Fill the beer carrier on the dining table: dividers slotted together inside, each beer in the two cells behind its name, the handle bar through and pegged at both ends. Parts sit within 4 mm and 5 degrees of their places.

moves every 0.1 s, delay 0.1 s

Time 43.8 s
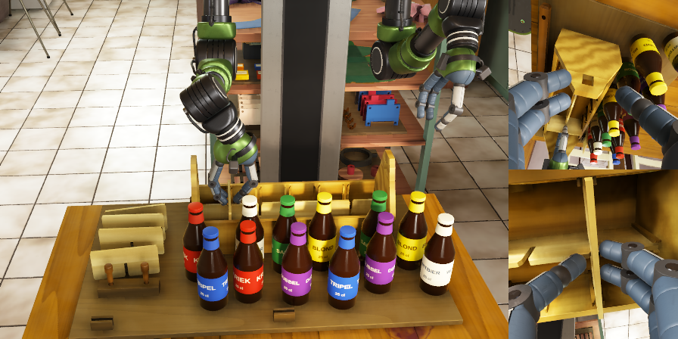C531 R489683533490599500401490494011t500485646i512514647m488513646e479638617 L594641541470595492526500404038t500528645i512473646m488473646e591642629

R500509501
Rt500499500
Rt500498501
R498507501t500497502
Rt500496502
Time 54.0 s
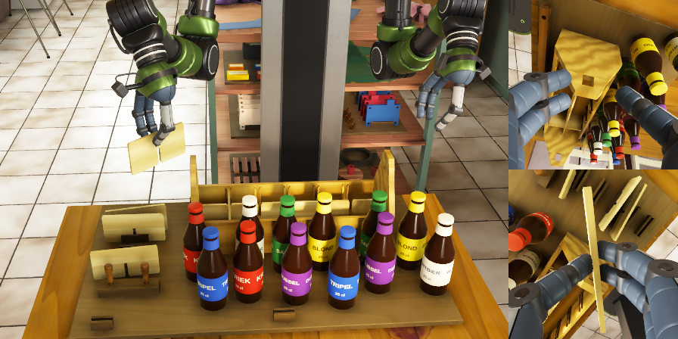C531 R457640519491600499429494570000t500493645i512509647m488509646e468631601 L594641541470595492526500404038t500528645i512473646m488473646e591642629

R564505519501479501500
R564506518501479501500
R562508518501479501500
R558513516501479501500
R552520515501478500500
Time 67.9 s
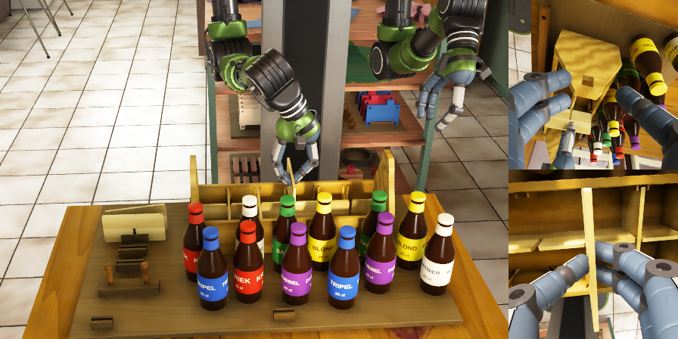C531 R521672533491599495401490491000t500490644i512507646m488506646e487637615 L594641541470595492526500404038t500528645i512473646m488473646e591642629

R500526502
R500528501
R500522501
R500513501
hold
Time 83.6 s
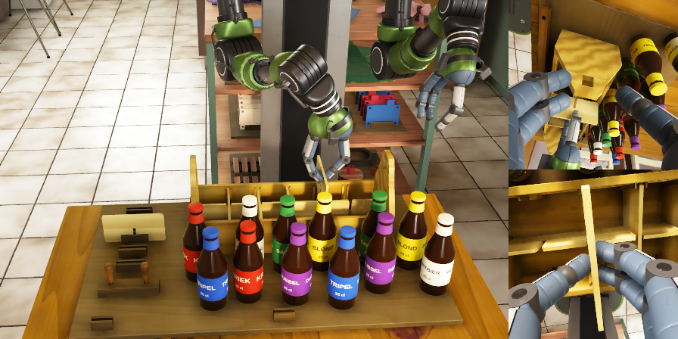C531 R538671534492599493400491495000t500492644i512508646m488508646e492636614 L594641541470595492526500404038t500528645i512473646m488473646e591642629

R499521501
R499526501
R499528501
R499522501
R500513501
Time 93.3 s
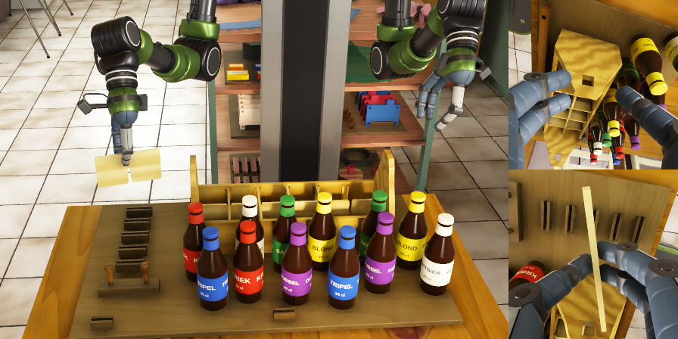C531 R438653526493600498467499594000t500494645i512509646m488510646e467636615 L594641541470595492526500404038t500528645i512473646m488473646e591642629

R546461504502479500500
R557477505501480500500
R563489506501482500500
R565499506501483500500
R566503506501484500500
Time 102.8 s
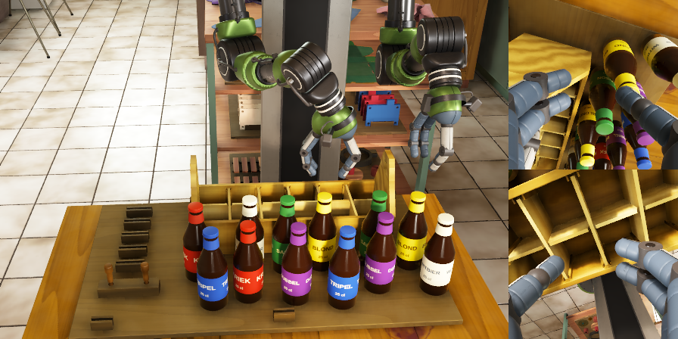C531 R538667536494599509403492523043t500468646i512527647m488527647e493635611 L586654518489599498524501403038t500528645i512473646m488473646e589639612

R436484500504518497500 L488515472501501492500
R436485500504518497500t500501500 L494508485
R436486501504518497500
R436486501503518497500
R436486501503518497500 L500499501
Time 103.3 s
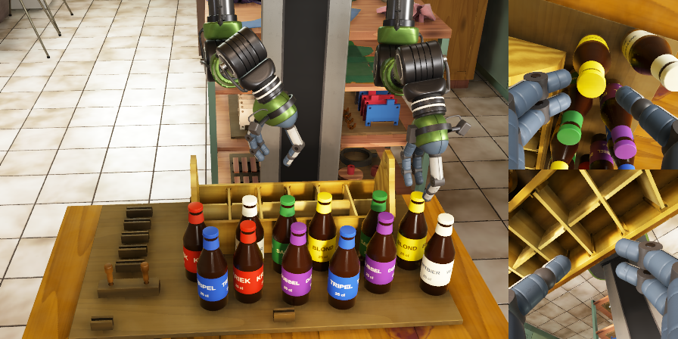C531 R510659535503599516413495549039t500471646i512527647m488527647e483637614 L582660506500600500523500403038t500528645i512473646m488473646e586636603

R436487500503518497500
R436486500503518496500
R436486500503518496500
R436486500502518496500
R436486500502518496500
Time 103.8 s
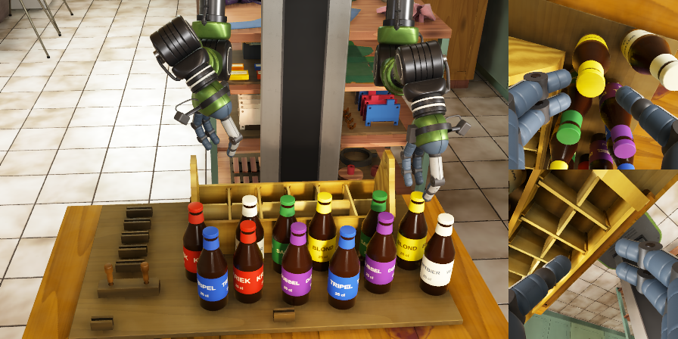C531 R482653535514597518430497571039t500472646i512527647m488527647e474637614 L582660506500600500523500403038t500528645i512473646m488473646e586636603

R436486501502518496500
R436486501502518496500
R436486501501517496500
R439487501501517496500
R443487501501516496500
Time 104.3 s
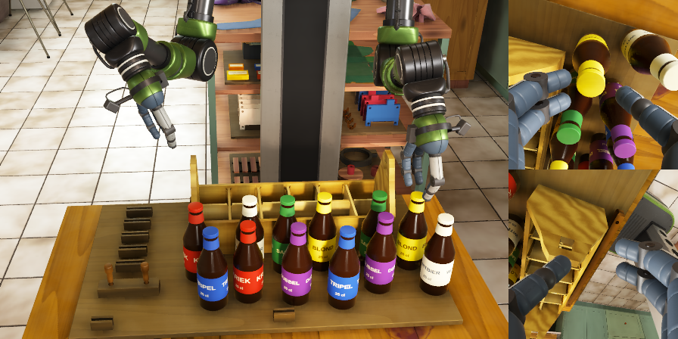C531 R454647535526595515452499588039t500472646i512527647m488527647e463634611 L582660506500600500523500403038t500528645i512473646m488473646e586636603

R455490501500513497500
R468492501500509498500
R483496501500505500500
R493497501
hold
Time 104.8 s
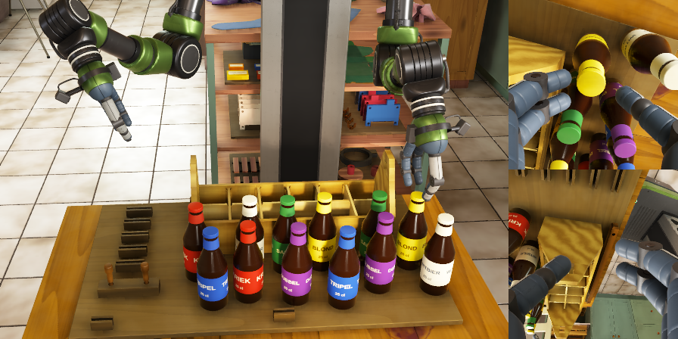C531 R435644535533594511468500595039t500472646i512527647m488527647e455631609 L582660506500600500523500403038t500528645i512473646m488473646e586636603

hold
hold
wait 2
R502500501
R503500501 L501499501
hold
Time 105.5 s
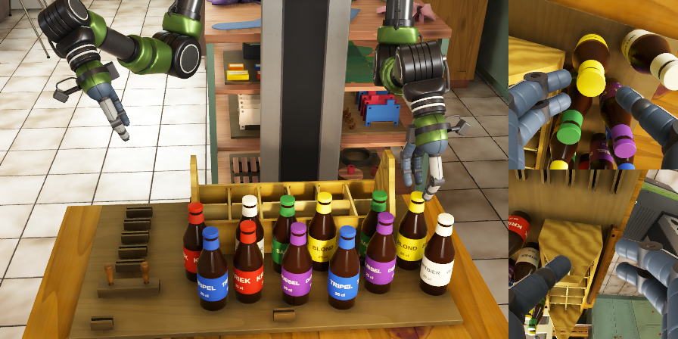C531 R435643535532594511469500595039t500472646i512527647m488527647e455631609 L582660506500600500523500403038t500528645i512473646m488473646e586636603

hold
hold
L501514501t500497500i500503500m500504500
L501527501t500496500i500504500
L501527501t500496500i500504500m500504500
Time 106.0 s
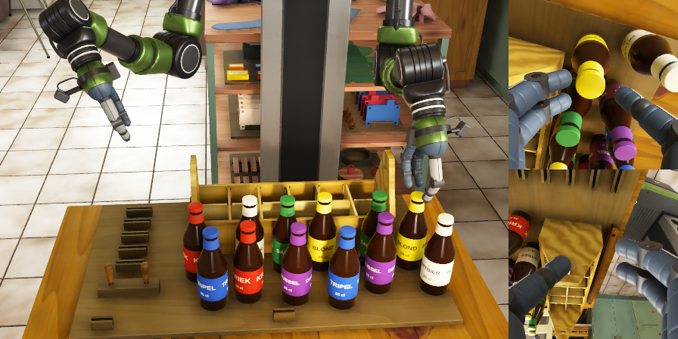C531 R435644535532594511469500595039t500472646i512527647m488527647e455631609 L582663506500600500523500403036t500527645i512474646m488475646e586637603

L501515501t500496500i500504500m500504500
L501506501t500496500i500504500m500504500
Lt500496500i500504500m500504500
Lt500496500i500504500m500504500
Lt500496500i500504500m500501500
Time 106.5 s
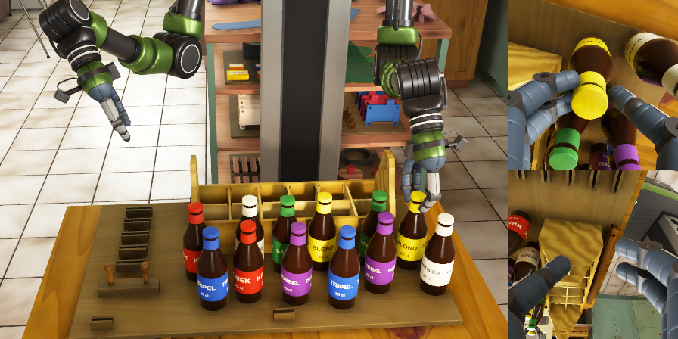C531 R435644535532594511469500595039t500472646i512527647m488527647e455631609 L582668506500600500523500403024t500521645i512480646m488480646e587637606

Lt500496500i500504500m500499500
Lt500501500i500499500m500501500
Lt500493497i500506498m500508498
L501498500t500487495i500512496m500514496
L501490501499501500500t500486494i500512496
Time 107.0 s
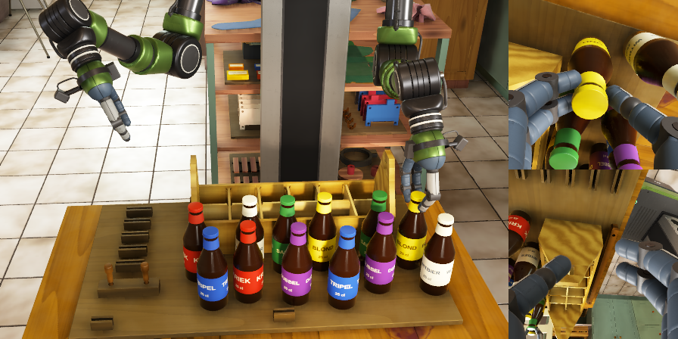C531 R435644535532594511469500595039t500472646i512527647m488527647e455631609 L582668506500600500523500403019t500518645i512482646m488481646e587637606

L500480501497501500500t500486494
L500464501496501500500t500484493i500512495m500513495
L500449502496501500500t500482492i500514495m500515494
L499439504497501500500t500480491i500516494m500517493
L497435507497502499500
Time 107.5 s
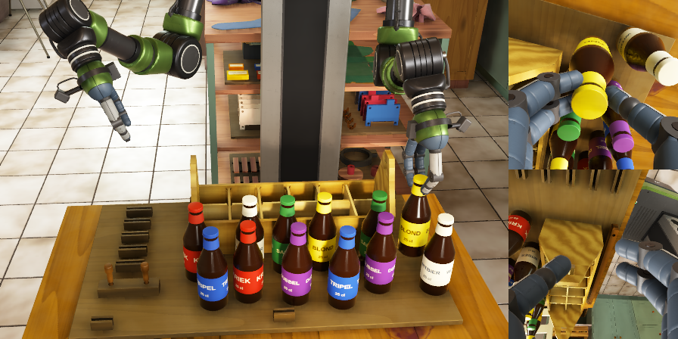C531 R435643535532594511469500595039t500472646i512527647m488527647e455631609 L582656506500600496522496403017t500517644i512483646m488482646e586637605

L494435513496502499500
L491437519496501499500t500481492
L488441527496501500500
L485445534496501500500
L481450540495501500500
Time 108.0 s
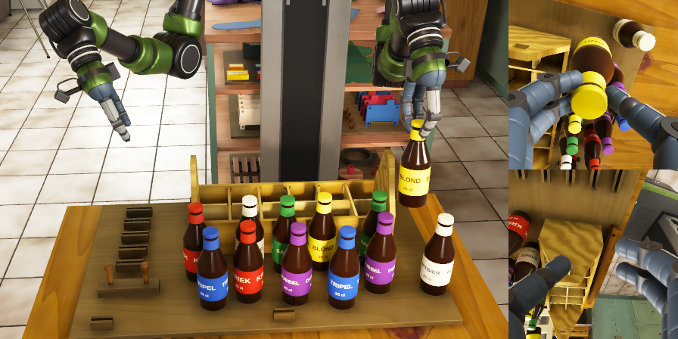C531 R435644535532594511469500595039t500472646i512527647m488527647e455631609 L578629513501599490520490403017t500516644i512483646m488482646e584635599

L479454544495501500500
L477458547496501499500
L476463548496501499500
L477474546
L479489543
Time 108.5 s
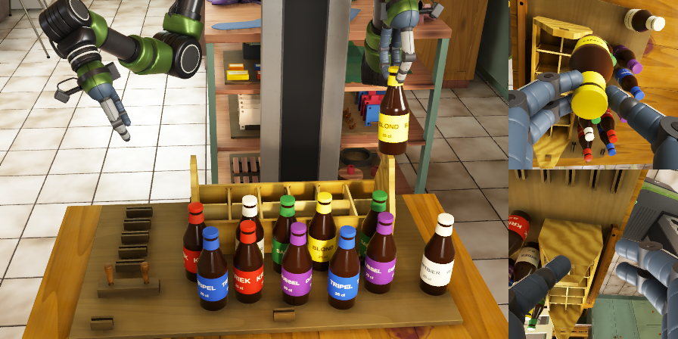C531 R435644535532594511469500595039t500472646i512527647m488527647e455631609 L569611532502598482518482403017t500516644i512483646m488482646e578634599

L483511535502499501500
L488531525504499501500
L494548515507499501500
L498557507509498501500
L501560502510498502500
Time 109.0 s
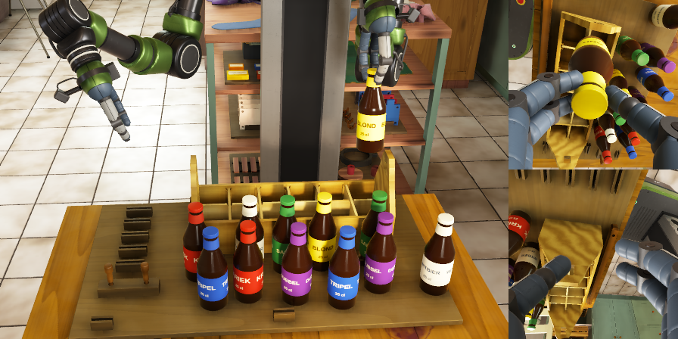C531 R435644535532594511469500595039t500472646i512527647m488527647e455631609 L562621544501599487519487403017t500516644i512483646m488482646e578638611

L501556500510498502500
L501545500511498502500
L501531501510498502500
L501516501507498501500
hold
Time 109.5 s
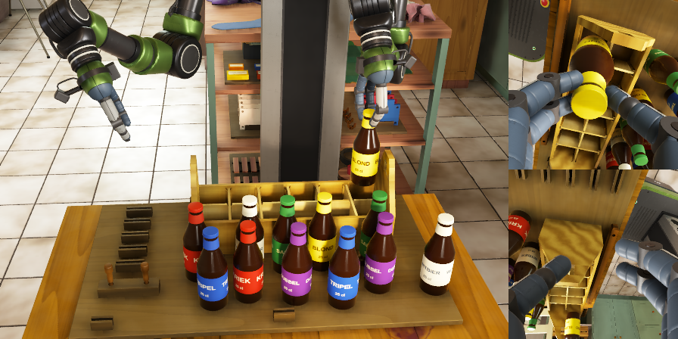C531 R435644535532594511469500595039t500472646i512527647m488527647e455631609 L562643544499600504523504403017t500516644i512483646m488482646e584641621

hold
hold
L502500502498500500500
L504502503496500500500
L504502503
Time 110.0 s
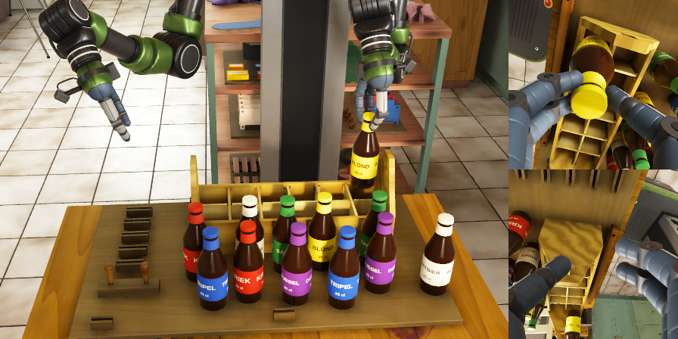C531 R435644535532594511469500595039t500472646i512527647m488527647e455631609 L562644544499600504523504403017t500516644i512483646m488482646e584641621

hold
L501499501
hold
hold
L500499501
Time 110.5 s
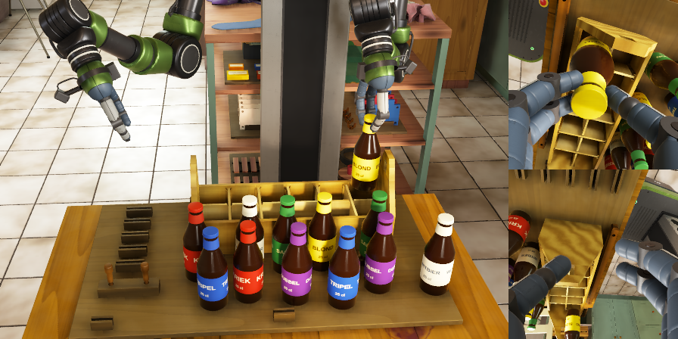C531 R435644535532594511469500595039t500472646i512527647m488527647e455631609 L563645544499600502523502403017t500516644i512483646m488482646e585641624

L501501501
L501506501
L501511501
L501520501
L501528501
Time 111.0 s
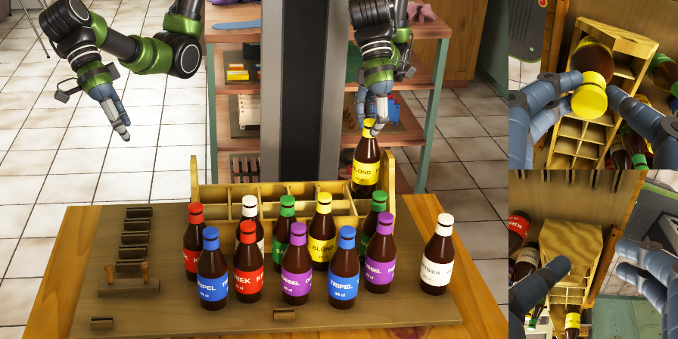C531 R435644535532594511469500595039t500472646i512527647m488527647e455631609 L563648544499600502523502403017t500516644i512483646m488482646e586642626

L501535501
L501536501
L500531501
L500524501
L500516501
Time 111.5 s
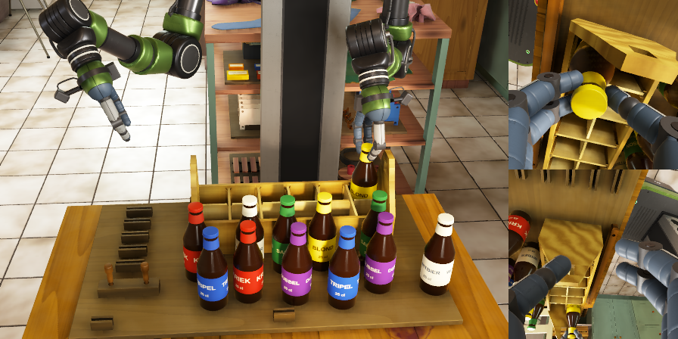C531 R435644535532594511469500595039t500472646i512527647m488527647e455631609 L563663544499600502523502403017t500516644i512483646m488482646e589642633

L501512501
hold
hold
hold
L501504501
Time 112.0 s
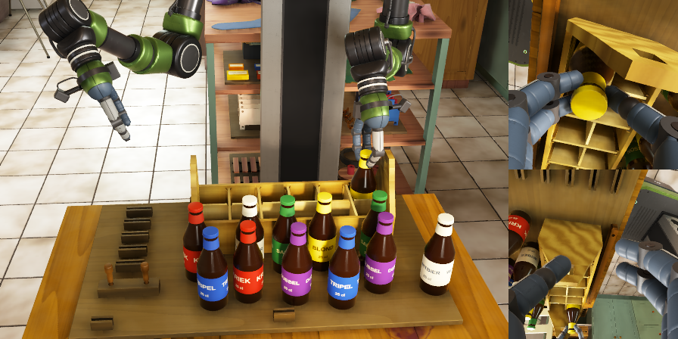C531 R435644535532594511469500595039t500472646i512527647m488527647e455631609 L563666544499600501523502403017t500516644i512483646m488482646e590642635

Lt500482493m500518493
L501505502t500487495i500512496m500514495
Lt500495499i500504499m500505499
Lt500501500i500499500m500499500
L501504501t500502500i500498500m500498500
L501503501t500503500i500497500m500497500
L501495502t500504500i500496500m500496500
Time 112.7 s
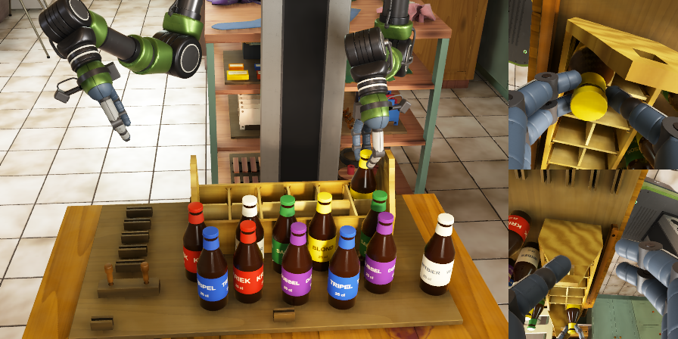C531 R435644535532594511469500595039t500472646i512527647m488527647e455631609 L563667544499600502523502403021t500518644i512481646m488480646e590642635

L501485502t500509500i500491500m500492500
L501472500t500508501
L501466498499500500500i500495500m500496500
L501469489i500499501
L501478478
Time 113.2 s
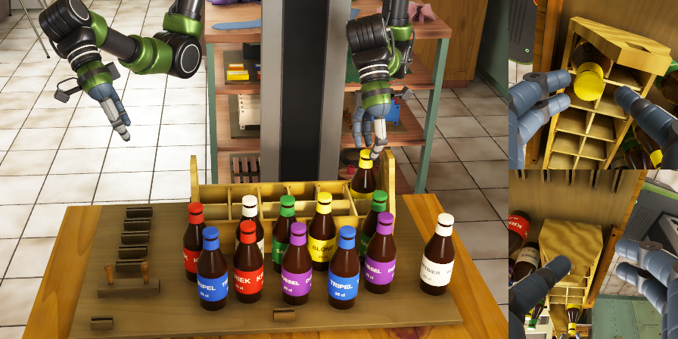C531 R435643535532594511469500595039t500472646i512527647m488527647e455631609 L563658543499600501523501403038t500527645i512472646m488472646e588642632

L501490463t500501500
L501499452500500499500
L501504445
L501506443
L501507445498500500500
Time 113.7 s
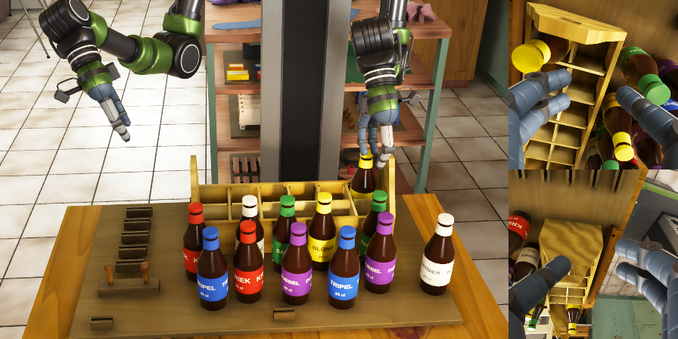C531 R435644535532594511469500595039t500472646i512527647m488527647e455631609 L563655525500600502523502403039t500528645i512473647m488472646e583640616

L502507450
L502510464
L501512478
L501509490
L500504497
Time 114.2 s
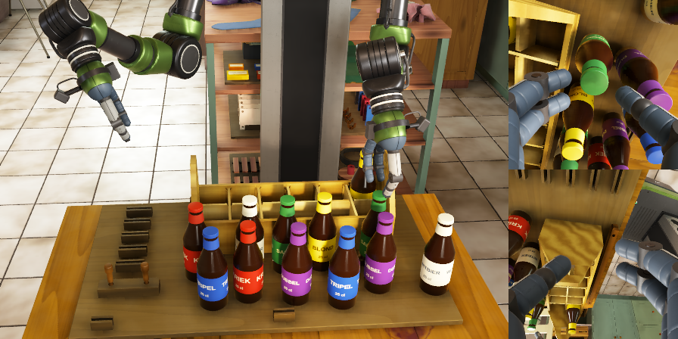C531 R435644535532594511469500595039t500472646i512527647m488527647e455631609 L563660507500600501523501403039t500528645i512473647m488472646e580636602

hold
hold
L501500501
L501502501t500496500i500505499m500504500
L502514501
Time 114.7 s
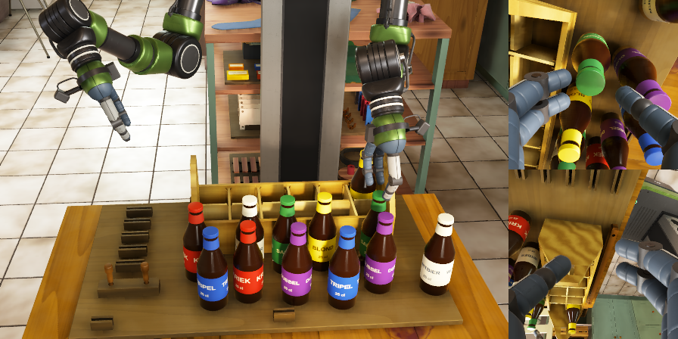C531 R435644535532594511469500595039t500472646i512527647m488527647e455631609 L563660507500600500523500403039t500528645i512473647m488472646e580636602

L502525502t500495500i500505500m500504500
L502524502t500496500i500504500m500504500
L501515502t500496500i500504500m500504500
Lt500496500i500505500m500504500
Lt500496500i500504500m500504500
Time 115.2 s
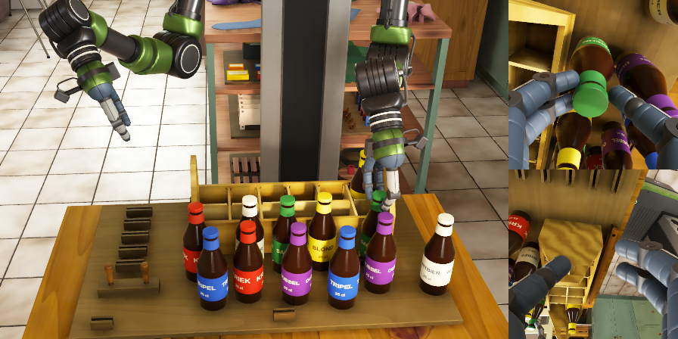C531 R435644535532594511469500595039t500472646i512527647m488527647e455631609 L563668507500600500523500403025t500521645i512480646m488479646e581637604

Lt500496500i500501500m500504500
Lt500498500i500499500m500504500
Lt500496499i500504499m500502499
Lt500488495i500511496m500508497
Lt500485494i500514496m500511496
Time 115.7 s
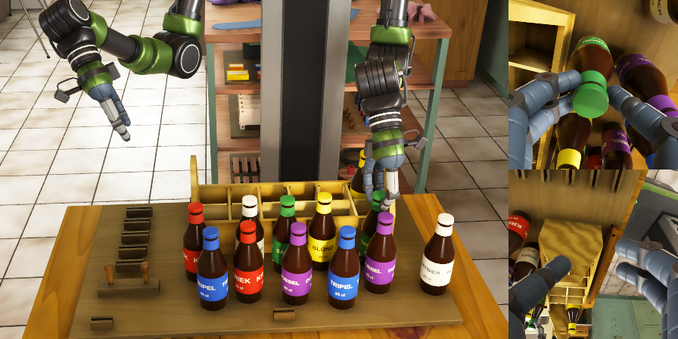C531 R435644535532594511469500595039t500472646i512527647m488527647e455631609 L563668507500600500523500403020t500518645i512481647m488481646e581637604

L500498500t500486494m500511496
L500490501i500513496m500511496
L501481501t500486494m500511496
L501465501t500484493i500515494m500513495
L501452501t500482492i500516494m500515495
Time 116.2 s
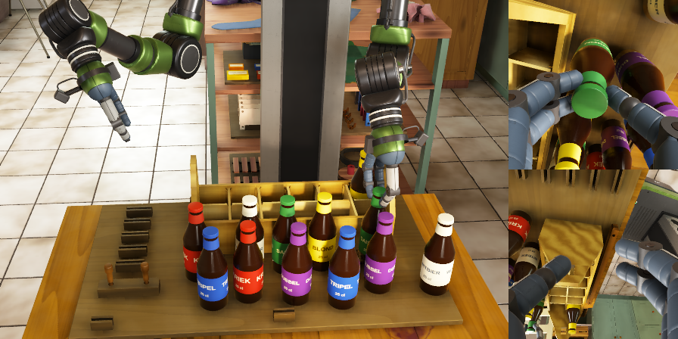C531 R435644535532594511469500595039t500472646i512527647m488527647e455631609 L563665507500600500523500403018t500517645i512483647m488482646e581636604

L499442502t500480491i500518493m500516494
L496437503
L487440508501500500500
L477445513
L464459520
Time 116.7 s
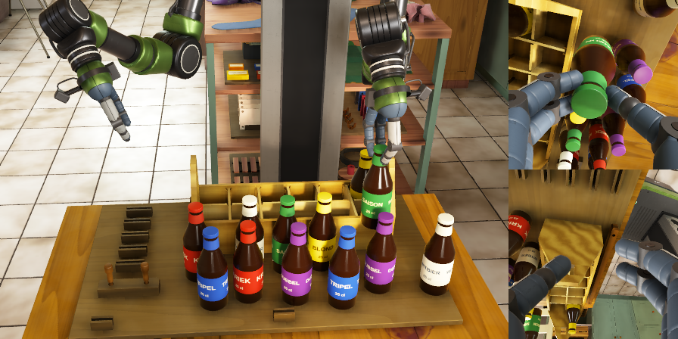C531 R435644535532594511469500595039t500472646i512527647m488527647e455631609 L561641508500600500523500403017t500517644i512483646m488482646e578633596

L454473525
L448489528
L445499529
L444505529
L445508529
